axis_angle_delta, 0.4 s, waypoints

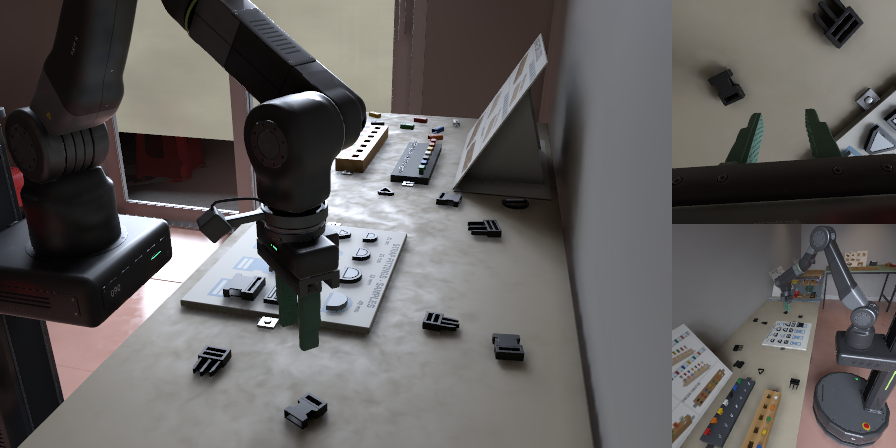R 546 -261 64, 0 1 -100, -69 73 1, 43. Base. Camera 737 -823 457, -23 88 -41, 97 25 0

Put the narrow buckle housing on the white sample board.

position: 3.1 -5.8 -2.4; rotation: -0.01 -0.01 1.00 19.8
base: 0.0 0.0 0.0
